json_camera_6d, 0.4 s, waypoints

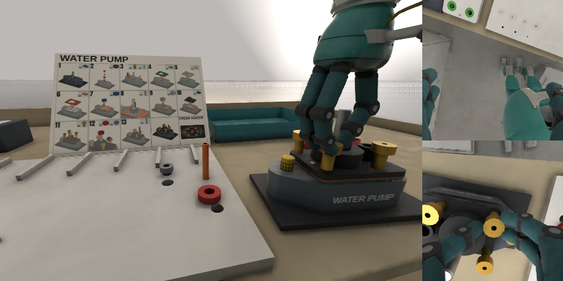R 164 -1 240, 0 95 31, -94 11 -32, 21, tips 0 -20 145, 12 18 146, -12 17 147. L -355 -193 -83, 0 95 31, 88 -15 46, 126, tips 0 75 145, 12 -74 147, -12 -74 147. Base. Head -29 18. Camera 189, 0 -95 -31
{"right": {"position": [0.164, -0.001, 0.240], "rotation": [0.335, 0.290, -0.897, -0.942, 0.106, -0.318], "gripper": 0.021, "thumb": [0.000, -0.020, 0.145], "index": [0.012, 0.018, 0.146], "middle": [-0.012, 0.017, 0.147]}, "left": {"position": [-0.355, -0.193, -0.083], "rotation": [-0.480, -0.275, 0.833, 0.877, -0.151, 0.456], "gripper": 0.126, "thumb": [0.000, 0.075, 0.145], "index": [0.012, -0.074, 0.147], "middle": [-0.012, -0.074, 0.147]}, "base": [0.000, 0.000, 0.000], "head": [-0.499, 0.319]}

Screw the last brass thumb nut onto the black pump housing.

{"right": {"position": [0.165, -0.001, 0.240], "rotation": [-0.041, 0.313, -0.949, -0.999, -0.005, 0.042], "gripper": 0.002, "thumb": [0.000, -0.004, 0.139], "index": [0.012, 0.007, 0.142], "middle": [-0.012, 0.005, 0.142]}, "left": {"position": [-0.355, -0.193, -0.082], "rotation": [-0.480, -0.275, 0.833, 0.877, -0.151, 0.456], "gripper": 0.126, "thumb": [0.000, 0.075, 0.145], "index": [0.012, -0.074, 0.147], "middle": [-0.012, -0.074, 0.147]}, "base": [0.000, 0.000, 0.000], "head": [-0.496, 0.317]}
